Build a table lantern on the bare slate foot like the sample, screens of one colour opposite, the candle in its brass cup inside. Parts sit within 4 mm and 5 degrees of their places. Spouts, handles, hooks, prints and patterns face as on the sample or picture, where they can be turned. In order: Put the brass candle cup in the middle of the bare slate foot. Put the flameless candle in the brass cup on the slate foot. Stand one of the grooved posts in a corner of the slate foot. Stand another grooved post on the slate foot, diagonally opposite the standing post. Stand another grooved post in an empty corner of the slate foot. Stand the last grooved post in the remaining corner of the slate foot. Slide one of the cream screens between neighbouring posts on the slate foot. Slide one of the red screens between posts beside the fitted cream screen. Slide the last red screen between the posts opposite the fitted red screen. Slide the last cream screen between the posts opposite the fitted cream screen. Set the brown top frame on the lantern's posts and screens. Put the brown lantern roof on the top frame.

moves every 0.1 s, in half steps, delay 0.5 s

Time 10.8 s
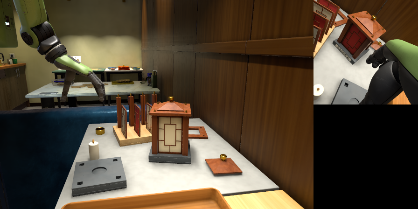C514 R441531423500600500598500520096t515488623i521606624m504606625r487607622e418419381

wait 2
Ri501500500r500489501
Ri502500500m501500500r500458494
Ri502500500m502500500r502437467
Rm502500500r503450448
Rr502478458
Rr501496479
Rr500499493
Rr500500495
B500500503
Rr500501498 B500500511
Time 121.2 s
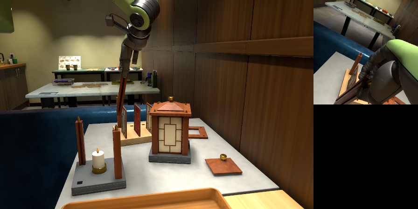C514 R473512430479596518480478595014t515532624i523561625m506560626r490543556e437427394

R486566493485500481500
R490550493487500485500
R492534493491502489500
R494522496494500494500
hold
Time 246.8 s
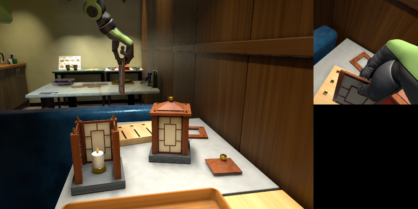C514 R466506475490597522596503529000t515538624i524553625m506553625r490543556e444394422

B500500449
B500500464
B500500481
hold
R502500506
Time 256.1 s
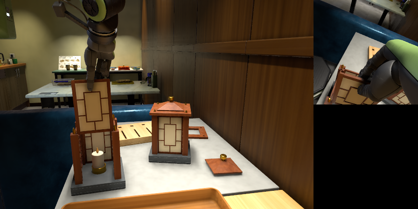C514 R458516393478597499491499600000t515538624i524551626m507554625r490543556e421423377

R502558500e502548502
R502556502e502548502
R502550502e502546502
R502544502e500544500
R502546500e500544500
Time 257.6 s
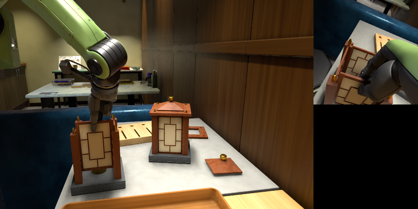C514 R458545393478597499491499600000t515538624i523552625m507554625r490543556e422452377

R500516500e500516500
R500532500e500532500
R500540500e500542500
R502536500e500536500
R500524502e500524500
hold
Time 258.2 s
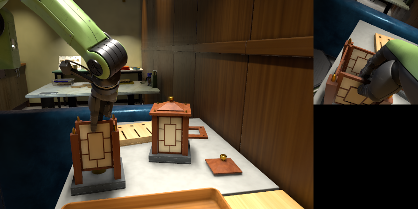C514 R458545393478598499491499600000t515538624i524552625m507554625r490543556e421453377

hold
hold
hold
hold
Rt503509497i498494498m500496498
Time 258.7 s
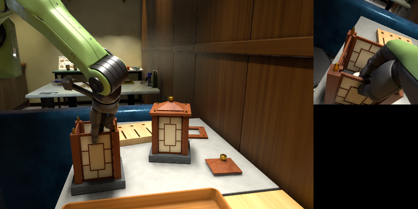C514 R458553393478597499491499600000t515538624i524552625m507554625r490543556e421460377

Rt500501500i500499500m500499500
Rt500499500i500501500m500501500
Rt500498500i500503500m500503500
Rt500497500i500504500m500504500
Rt500493500i500509500m500507500r500499502
R500500500t500492500i500510500m500508500r500498506
Ri500508500r500497507
Rm499504500r500498506
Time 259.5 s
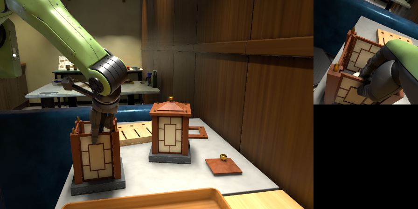C514 R458553393478597499491499600003t515536624i524553626m507556625r490543556e421460377

Rr500499504
Rr500500503
hold
hold
R500496500
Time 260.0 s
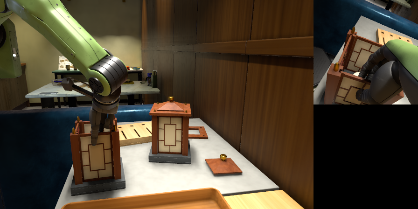C514 R458553393478597499491499600022t515528624i524565625m507565625r490540562e421460377

R500484500e500484500
R500468500e500468500
R498454502e500456500
R498446502e500454500
R498446500e500454500
R498450500e500454500
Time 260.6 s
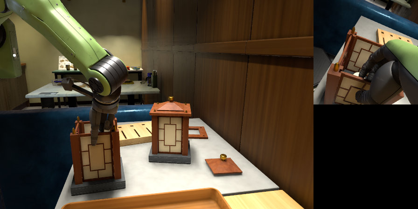C514 R458553393478597499491499600023t515527624i524565625m506566625r490540566e421459377

R498456500e500456500
R498464500e502458500
R498480502e502470500
hold
R500500500
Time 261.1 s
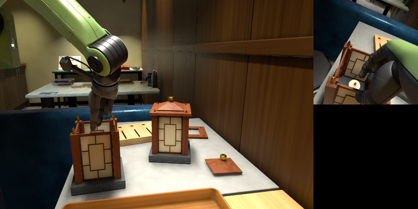C514 R458540393477597500491498600023t515527624i524565625m506566625r490540566e421447377

hold
hold
hold
B500500504
B500500513
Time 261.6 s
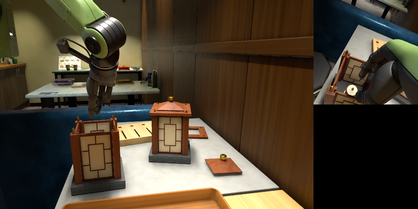C514 R458534393478597499491499600023t515527624i524565625m506566625r490540566e421441377

B500500526
B500500538
R502500504 B500500550
R502500504498500500500 B500500559
R500498504 B500500567
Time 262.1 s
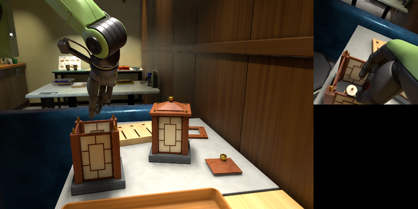C514 R459534395478597499490499599023t515527624i524565625m506566625r490540566e423441378

B500500573
R500498502 B500500577
B500500578
B500500577
B500500574
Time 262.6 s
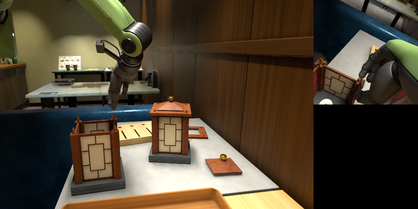C514 R470534421478597494471499596023t515527624i524565625m506566625r490540566e438441398

R498500500 B500500570
B500500562
B500500553
B500500543
R500500496 B500500532
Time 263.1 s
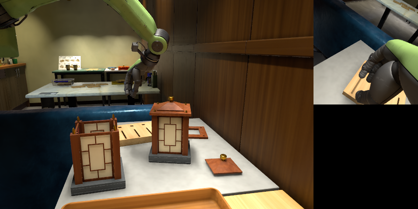C514 R477534463481597488445499584023t515527624i524565625m506566625r490540566e452441432

B500500519
hold
hold
hold
R500498498
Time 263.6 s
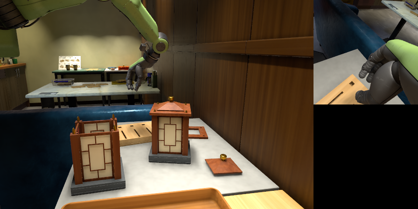C514 R475534491483597485431499572023t515527624i524565625m506566625r490540566e457441455

hold
hold
R510494501502504498500t500499500i500502500m500501500
R522486504506510494500t500490500i500511500m500510500
R534480504509516491500t500486500i500515500m500514500
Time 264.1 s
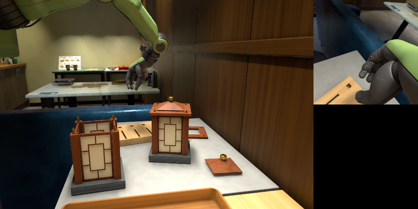C514 R475534492483597485430499571023t515527624i524565625m506566625r490540566e457441457

R540476505511522489500
R548472505513526489500
R554470506515528487500
R554474506517530485500
R552478508517530485500
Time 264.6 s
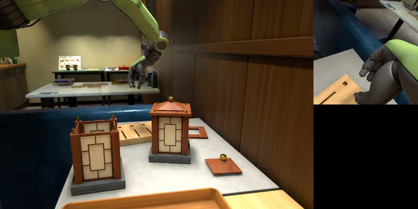C514 R479531492486598490435499576040t515520624i524575626m506575625r490540566e457440453

R548482507517530485500
R545484509517530485500
R543488509517530487500
R541490509517530487500
R538492507517530487500
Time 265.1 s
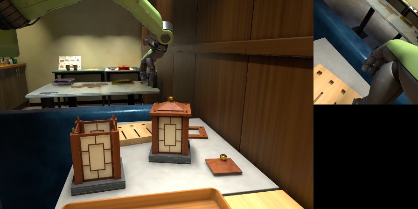C514 R493524495498600506457494590052t515513624i524581625m506580625r490540566e455440442

R536494504519530489500
R532498502521530491500
R528502502522528494500
R526504500524528496500
R524506498524528496500
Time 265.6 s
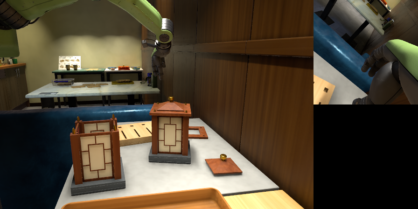C514 R505521497513597519482483597052t515513624i524581625m506580625r490540566e453443431

R520510497524526496500
R518514499524526498500
R518516501524528498500
R520518503524528498500
R520522505524530498500
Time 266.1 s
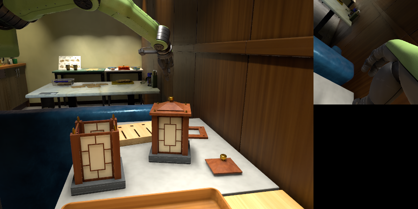C514 R514521498526591534506464593052t515513624i524581625m506580625r490540566e450455420

R521524509522530500500
R521524511518532499500
R523524514514534499500
R523524516512534501500
R521528515510534503500
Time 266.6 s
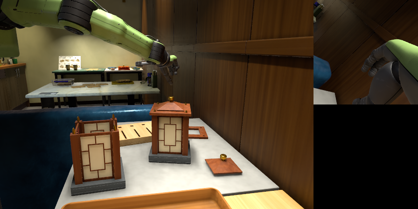C514 R519525498538581545528444578052t515513624i524581625m506580625r490540566e445475413

R521528513508536507500
R521528513503536508500
R517528513501536510500
R515530511499534512500
R513530509497534514500
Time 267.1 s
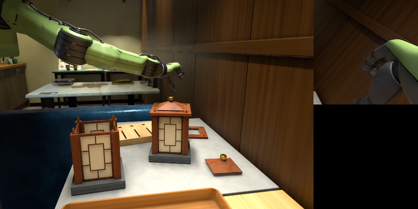C514 R526532502550576542549435558052t515513624i524581625m506580625r490540566e440495417

R512532507495532518500
R510534507495532520500
R508536505495530522500
R506536504492528524500
R504540502492526524500
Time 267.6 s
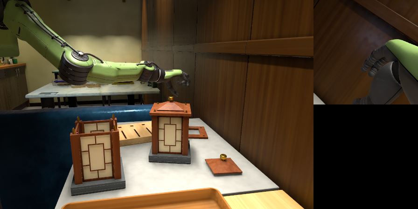C514 R530540504553581525572442538052t515513624i524581625m506580625r490540566e436510429

R504544502494524526500
R504550500494524528500
R504556500494522530500
R502560500496520530500
R500564498498518528500
